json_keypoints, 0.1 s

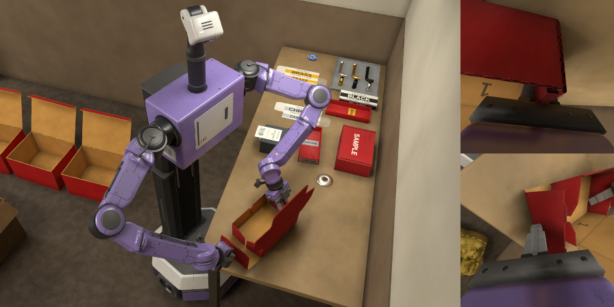R 394 -206 44, 2 62 -78, 3 78 62, 0. L 422 103 23, 51 -1 -86, 2 100 0, 13. Base. Camera 871 -800 1440, -43 52 -74, 75 66 2
{"right": {"points": [391.4, -280.9, 137.7, 394.0, -214.3, 37.4, 394.6, -198.7, 49.9]}, "left": {"points": [361.5, 104.5, 126.9, 422.7, 120.1, 23.5, 421.9, 86.8, 23.4]}, "base": [0.0, 0.0, 0.000]}

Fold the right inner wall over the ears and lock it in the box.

{"right": {"points": [393.2, -262.3, 158.3, 395.8, -188.6, 62.9, 396.5, -171.2, 79.3]}, "left": {"points": [358.4, 103.2, 116.2, 423.7, 115.2, 15.5, 423.5, 91.3, 15.4]}}
